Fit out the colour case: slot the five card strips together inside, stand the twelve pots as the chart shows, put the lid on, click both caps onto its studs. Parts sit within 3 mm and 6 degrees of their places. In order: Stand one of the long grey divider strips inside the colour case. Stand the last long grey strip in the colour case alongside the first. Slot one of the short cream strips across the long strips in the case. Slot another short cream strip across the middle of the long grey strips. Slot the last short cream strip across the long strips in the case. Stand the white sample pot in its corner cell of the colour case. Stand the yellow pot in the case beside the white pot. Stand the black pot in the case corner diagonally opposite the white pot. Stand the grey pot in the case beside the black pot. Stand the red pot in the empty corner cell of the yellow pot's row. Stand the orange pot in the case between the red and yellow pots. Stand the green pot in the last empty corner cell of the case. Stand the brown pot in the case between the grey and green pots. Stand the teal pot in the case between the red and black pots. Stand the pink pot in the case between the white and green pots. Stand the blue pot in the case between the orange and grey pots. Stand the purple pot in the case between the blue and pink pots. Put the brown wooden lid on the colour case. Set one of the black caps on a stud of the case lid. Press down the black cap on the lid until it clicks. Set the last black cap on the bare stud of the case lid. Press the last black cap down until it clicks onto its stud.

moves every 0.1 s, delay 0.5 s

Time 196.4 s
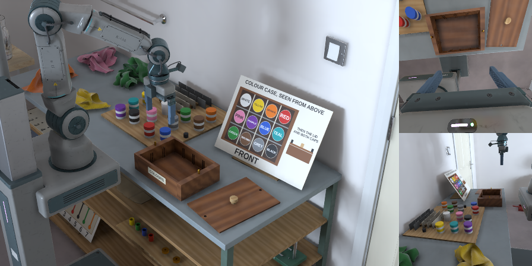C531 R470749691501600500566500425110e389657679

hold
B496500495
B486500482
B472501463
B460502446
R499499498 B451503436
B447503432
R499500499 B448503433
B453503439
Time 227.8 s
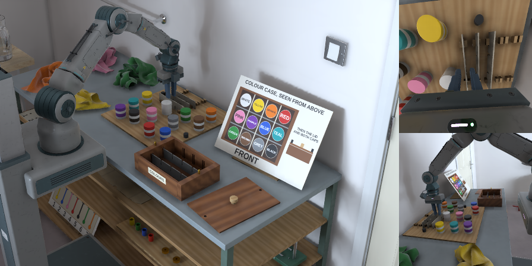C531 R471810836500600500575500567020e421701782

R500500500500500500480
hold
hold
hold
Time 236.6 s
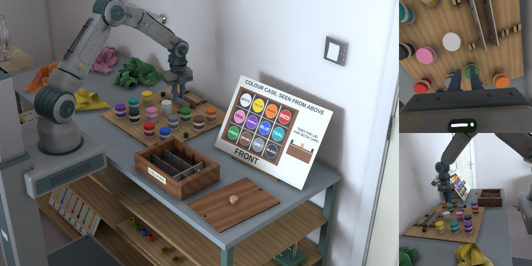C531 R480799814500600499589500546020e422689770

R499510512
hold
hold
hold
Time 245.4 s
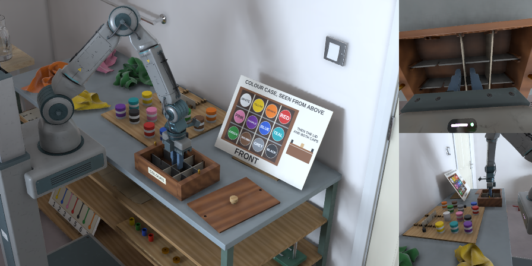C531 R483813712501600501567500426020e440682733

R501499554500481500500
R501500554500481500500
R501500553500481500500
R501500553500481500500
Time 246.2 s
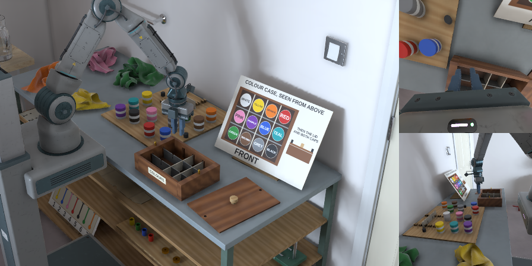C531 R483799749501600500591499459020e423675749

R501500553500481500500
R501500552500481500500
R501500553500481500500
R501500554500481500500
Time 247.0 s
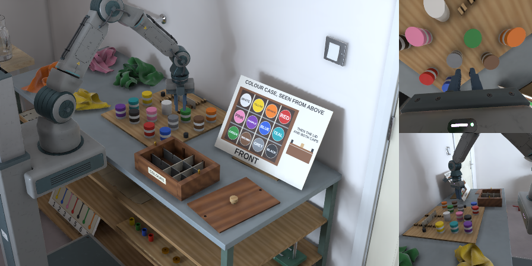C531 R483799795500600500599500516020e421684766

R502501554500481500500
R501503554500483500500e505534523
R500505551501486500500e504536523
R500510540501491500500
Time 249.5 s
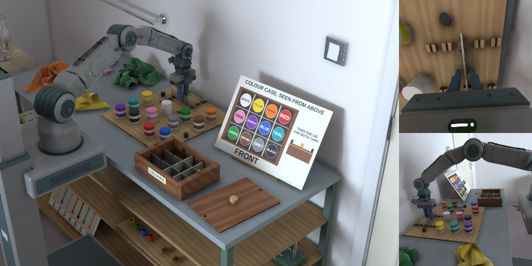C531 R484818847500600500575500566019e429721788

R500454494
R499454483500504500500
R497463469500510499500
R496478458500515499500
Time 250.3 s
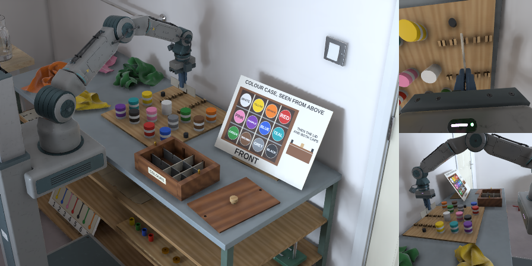C531 R483798842500600501577499563002e425704782

R496500454501518500500
R495500453500518500500
R495499453500518500500
R495499454501518500500
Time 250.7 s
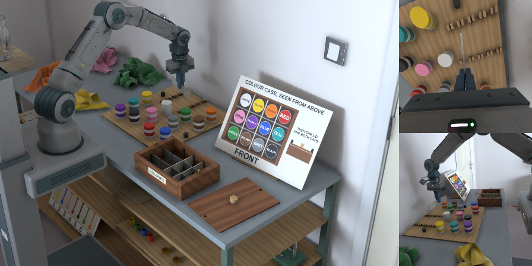C531 R482794823501600501591498542002e420690774

R496500454501518500500
R496500454501518500500
R496500453500518500500e494488485
R495500453500518500500e494489485
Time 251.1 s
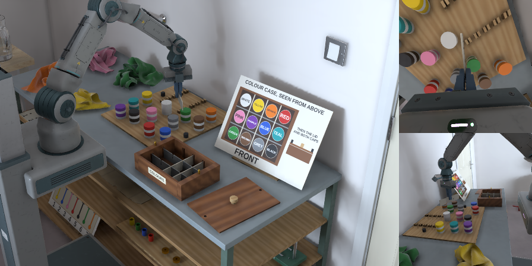C531 R480794805502600502598498520002e418683767

R495500454501518500500e496490483
R496500454501518500500
R496500454501518500500
R496500454501518500500
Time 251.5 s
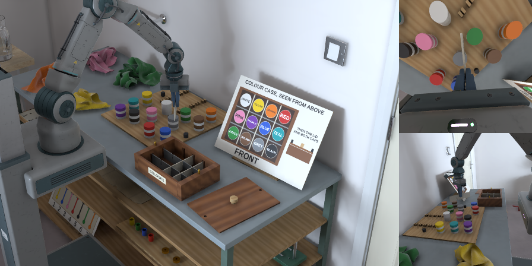C531 R478794783503600503599497489002e415675757

R496500454501518500500
R496500454501518500500
R495500454501518500500
R495500453501516500500
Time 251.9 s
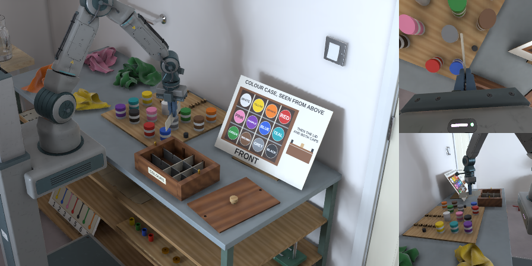C531 R476794763504600504593498463002e414671750

R495502450501514501500
R496507457501510501500
R498512470500505500500
R499512485
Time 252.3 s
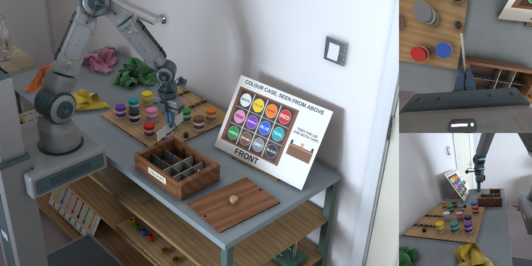C531 R475794744505600504580498440002e414668742

R499506495
hold
hold
hold
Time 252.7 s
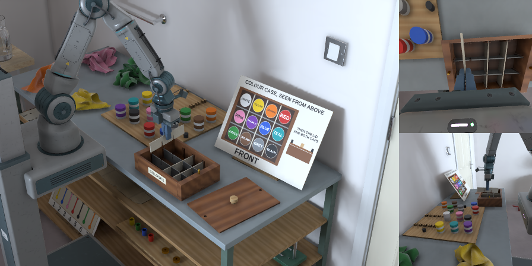C531 R473795726505600505568500427002e417667735

hold
R501506500
R501512501
R500511500
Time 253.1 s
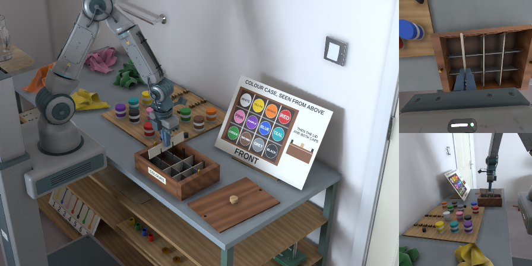C531 R473798722506600505568499426002e420668734

R498507499
R498506499
R500508499500500501500
R501510500498500502500e511509510
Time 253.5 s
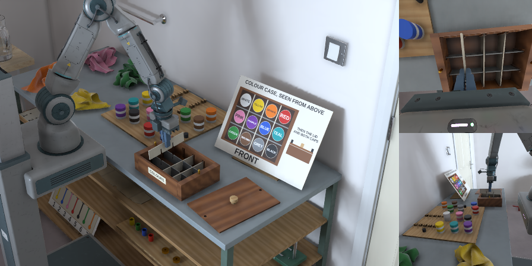C531 R473800722506600505568500426002e420669734

R501513501497500504500e513512516
R501516502497500504500
R501519501498500502500
R500519500
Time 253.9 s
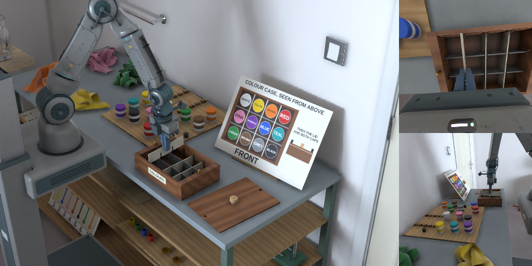C531 R473804722505600505568500426002e425671734

R500518500
R500514500
R500509500
hold
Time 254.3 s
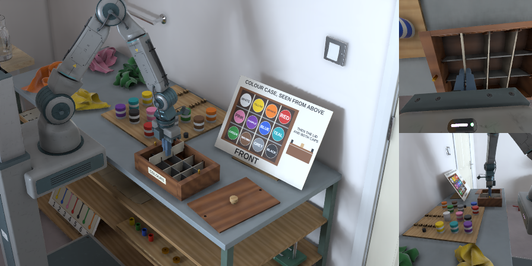C531 R473810722501600501568500426002e429675739

hold
hold
hold
R501501500500500500518
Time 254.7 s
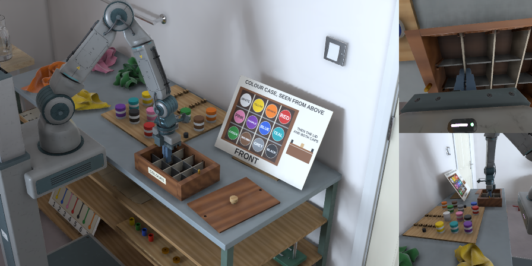C531 R473817722501600501568500426002e435679738

hold
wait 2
R499492500
R500480500
R499468504
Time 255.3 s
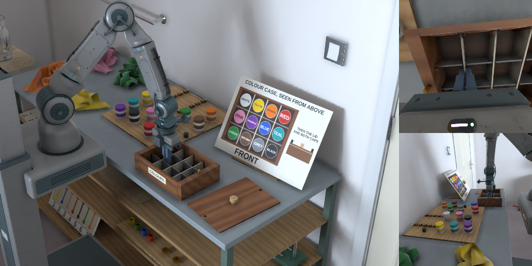C531 R473817722501600500568500426020e436680738

R499460512500498500500
R498464526500495501500
R498478540499491501500
R498491550499488500540e481498522
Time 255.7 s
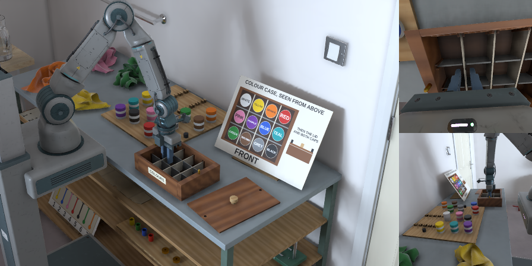C531 R473813722501600501568500426020e433678739

R497498554500487500540e486502523
R496499554500487500540
R497500553500487500500
R497500553500487500500
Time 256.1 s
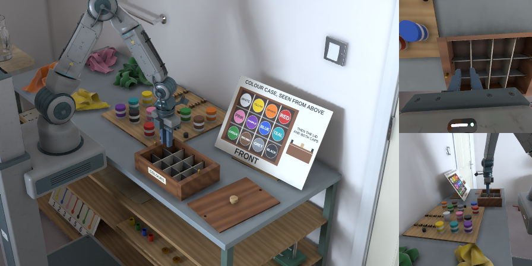C531 R472800730500600501571500430020e422672741

R497500553501487500500
R497500554501487500500
R497500554500487500500
R497500554500487500500e494511524
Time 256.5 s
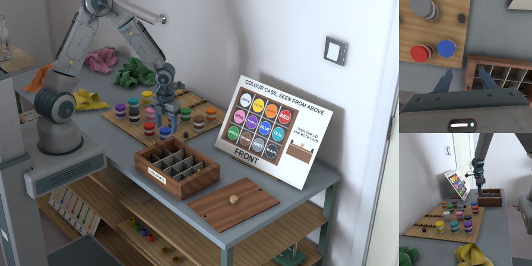C531 R471799756500600500584499447062e414672752

R497500553500487500500e495513523
R497500553500487500500e496514522
R497500553500487500500e497515521
R497501554501487500500e499516521
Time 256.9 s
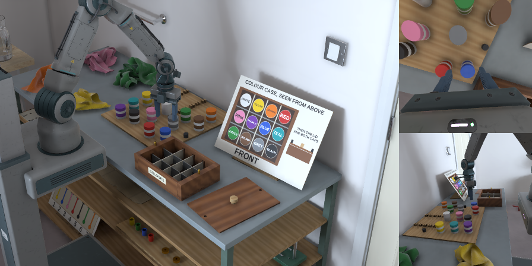C531 R469799776500600500592500462062e412675758

R497503553501488500500
R498507545500491500500
R499512531
R499511517501499500500
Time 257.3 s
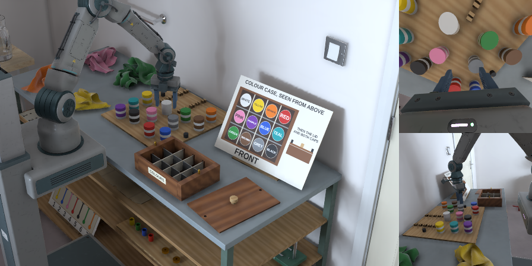C531 R468799801500600499598500482062e410682771

R500505506
hold
R500500500
hold
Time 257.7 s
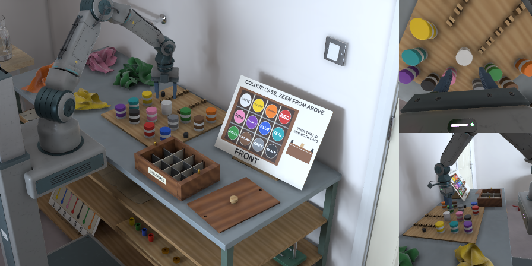C531 R467802820500600499600500495062e410689779

hold
R501508499
R501516499
R501519499
R500515500
hold
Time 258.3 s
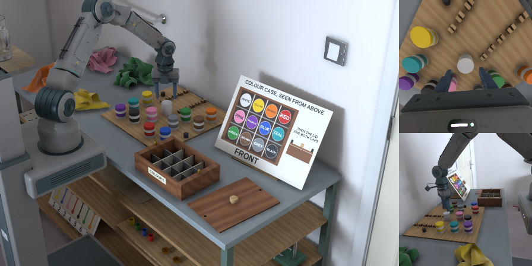C531 R466803822500600500600500495062e411691780

R500502500
hold
R500500499500500500476
hold
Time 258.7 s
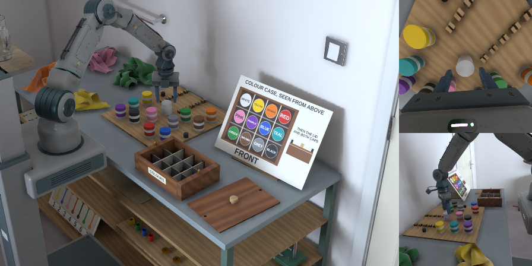C531 R467809822500600500600500495062e412693781

hold
hold
R500493500
R500480500500500500494
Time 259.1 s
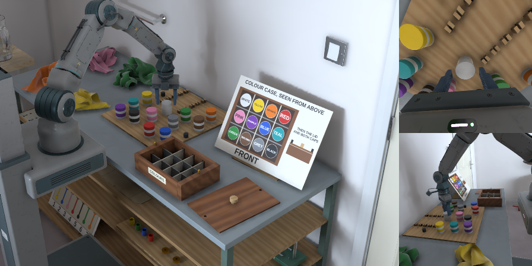C531 R467810822500600500600500495062e413694782

R501465496
R502455489
R503456477e488473478
R504466463
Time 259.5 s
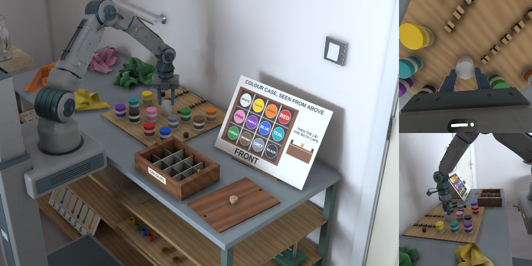C531 R467810821500600500600500495043e413694782

R505479453
R507490447
R507497445
R507500445
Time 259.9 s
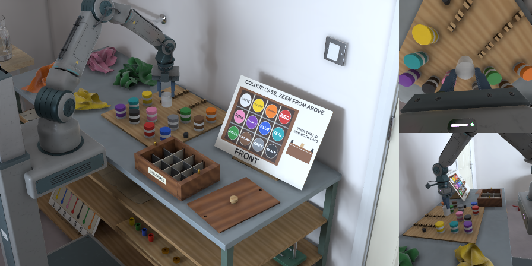C531 R467798820500600501600500495043e410687777

R507500446
R507500446
R507500445
R507500445e504493480
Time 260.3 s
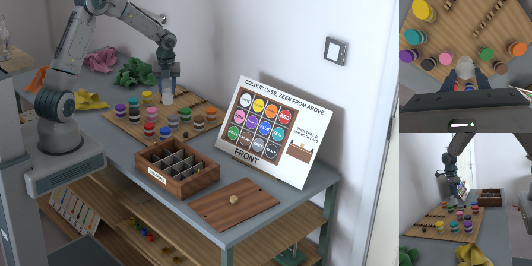C531 R470787798500600501600500495043e408675762

R507500446
R507500446
R507500445
R507502446
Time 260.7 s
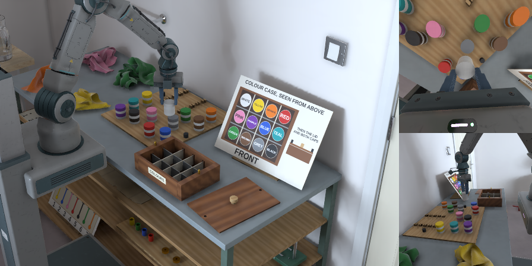C531 R473787775500600500600500495043e411670751

R506506457
R503513472
R501514487
R501508496
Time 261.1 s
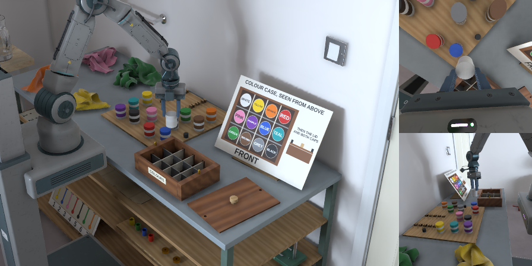C531 R476787755500600500600500495043e412668745

R500502499
hold
hold
hold
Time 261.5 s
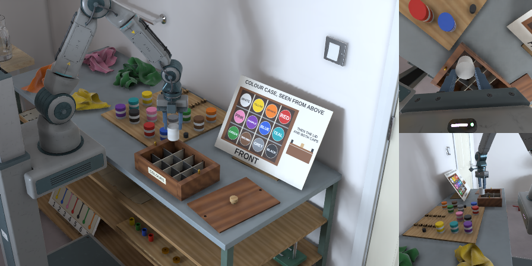C531 R478791736500600500600500495043e418669738

hold
hold
R500500501
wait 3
R500507500
R500515500
R500521500
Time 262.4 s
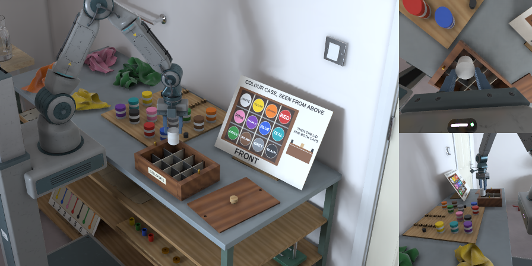C531 R478792735500600500600500495043e419669739

R500524500
R500525500e517513507
R500524500
R500519500
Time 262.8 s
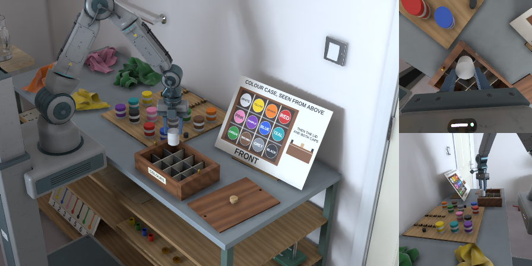C531 R478796735500600500600500495043e421670739

R500514500
R500507500
hold
hold
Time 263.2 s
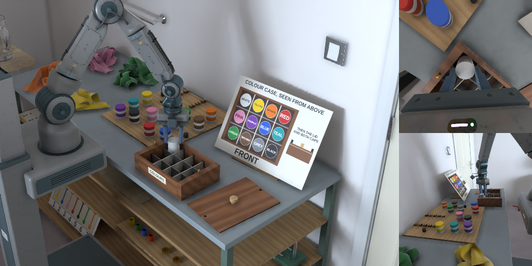C531 R478806736500600500600500495043e428675742

R500500500500500500510
R500500500500500500505
hold
hold
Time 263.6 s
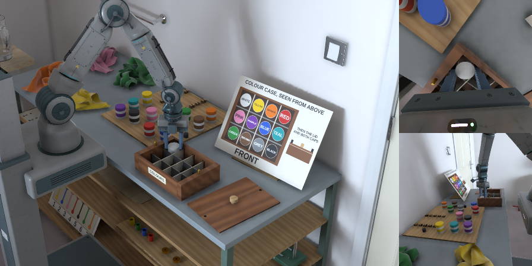C531 R478810735500600500600500495043e430677742

R500492501
R499479503
R495473514
R490477532500501500500
R486486547500502500514
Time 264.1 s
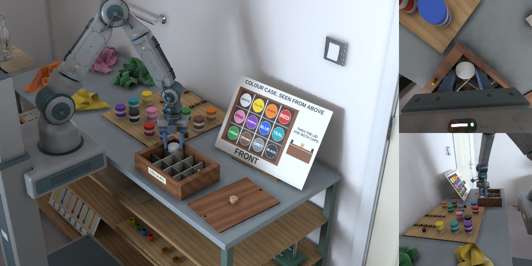C531 R478810735500600500600500495048e430677742

R483494553500503500500
R483498554500504500500e481502527
R483500554500504500500
R483500554500503500500
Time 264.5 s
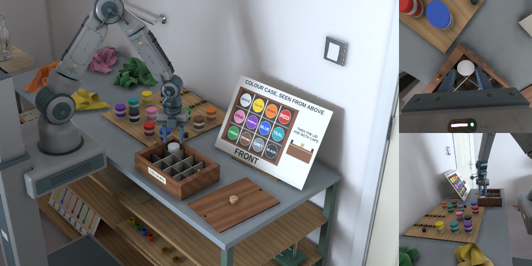C531 R478803738500600500600500495048e425674742

R483500554500503501500
R483500554500504500500
R483501554500504500500
R483500554501503500500
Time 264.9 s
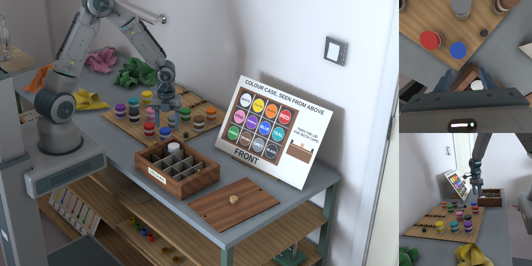C531 R470799762501600500600499490062e413673754

R484500554501503500500e484512525
R483500554500504500500
R482500554500504500500
R484500553500503500500
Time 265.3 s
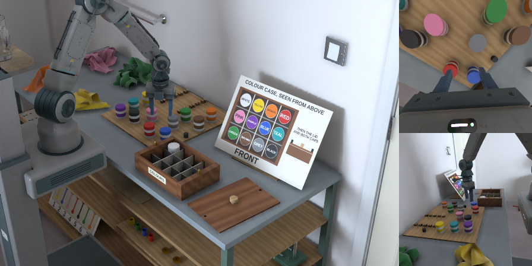C531 R463799782500600500599500486062e408675761

R484500553500503500500
R483501554501503500500
R483502554501503500500e488522524
R486506546501503500500
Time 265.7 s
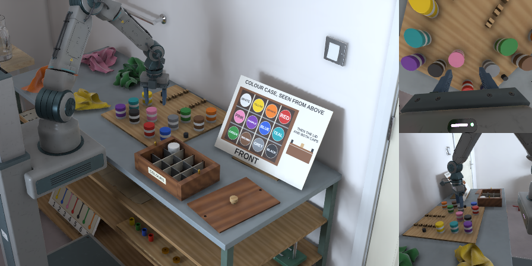C531 R455799808500600500598500480062e400681774

R490511533
R495511518
R498506507
R499502502500500500500
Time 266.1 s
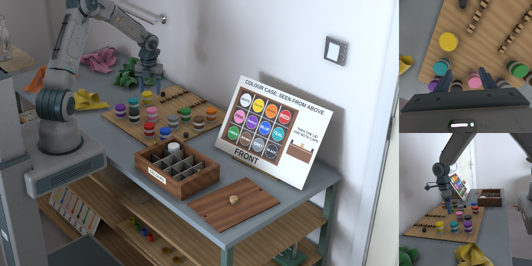C531 R447799831500600500597500475062e395689784

R500499500
hold
R501504499
R501513499
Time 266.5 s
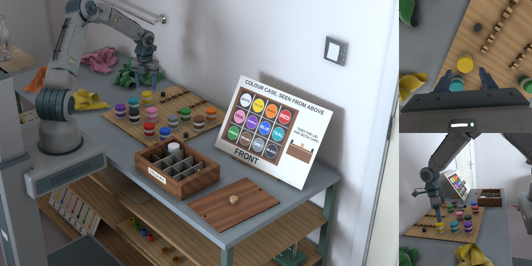C531 R444803843500600500596500473062e394695789

R501518499
R501517500
R501511500
R500505500
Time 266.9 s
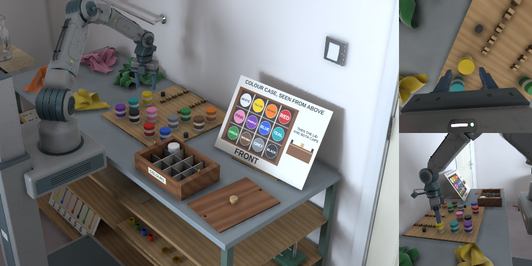C531 R444803843500600500596500473062e394696790

hold
hold
R500500499500500500476
hold
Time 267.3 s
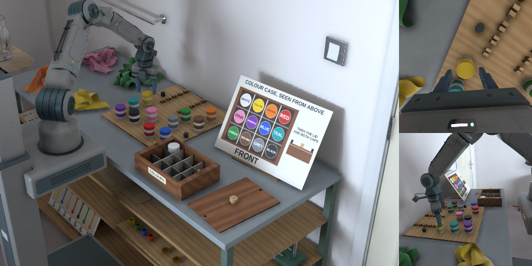C531 R444809843500600500596500473062e395698791

hold
hold
R500492500
R500479500500500500494
